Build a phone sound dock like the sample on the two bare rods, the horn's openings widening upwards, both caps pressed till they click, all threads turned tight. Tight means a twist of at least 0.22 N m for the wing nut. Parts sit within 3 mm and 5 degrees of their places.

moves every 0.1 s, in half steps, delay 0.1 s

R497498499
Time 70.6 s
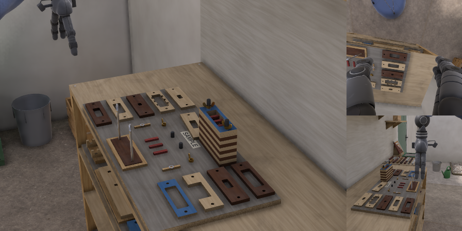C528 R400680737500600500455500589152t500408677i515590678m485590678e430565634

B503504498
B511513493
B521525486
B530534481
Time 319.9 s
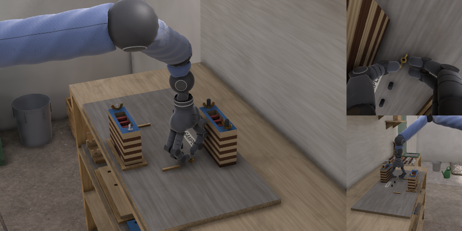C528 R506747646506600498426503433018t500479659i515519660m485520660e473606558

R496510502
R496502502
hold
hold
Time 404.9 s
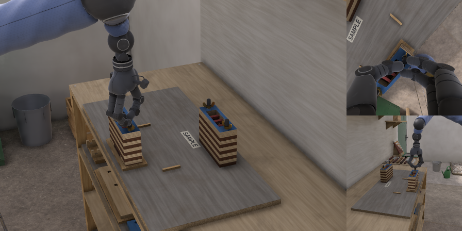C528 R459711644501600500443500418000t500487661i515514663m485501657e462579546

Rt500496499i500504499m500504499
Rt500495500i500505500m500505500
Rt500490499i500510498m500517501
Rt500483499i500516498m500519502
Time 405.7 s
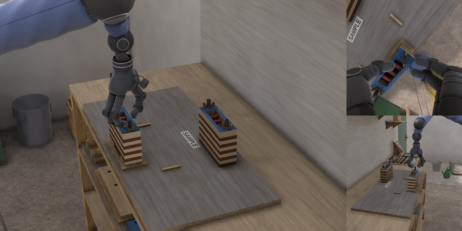C528 R459711644501600500443500418044t500466660i515533660m485531660e462579546

Rt500500499
hold
R498494501
R498474501
R496448502
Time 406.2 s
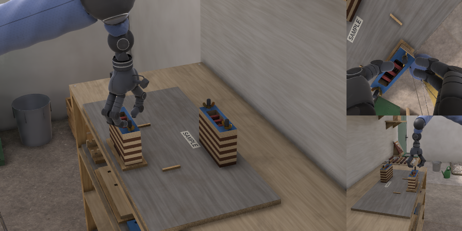C528 R459709644501600500443500418045t500465659i515533660m485533660e461579545

R496416502e475460476
R496398500500500500500e466448471
R496392502e465446471
R496400502e468454479
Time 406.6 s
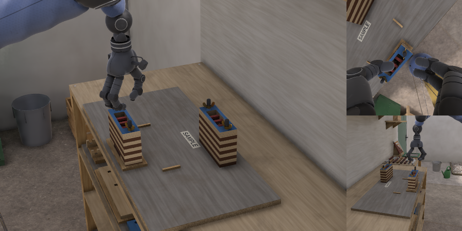C528 R459690644501600501443501418045t500465659i515533660m485533660e455568541

R499424503e477466486
R499448503e485480489
R499474503e494492491
R496490502500500500500e498500494
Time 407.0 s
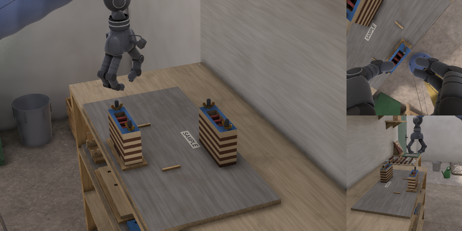C528 R459678644501600500443501418045t500465659i515533660m485533660e451563539

R496498502
hold
hold
hold
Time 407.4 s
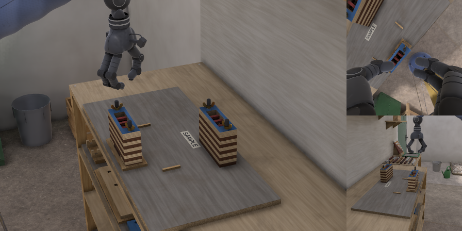C528 R459678644501600500443501418045t500465659i515533660m485533660e451562539

hold
hold
hold
hold
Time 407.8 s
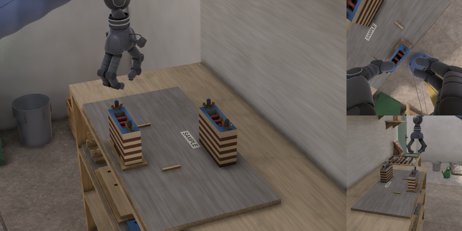C528 R459678644501600500443501418045t500465659i515533660m485533660e451562539

done
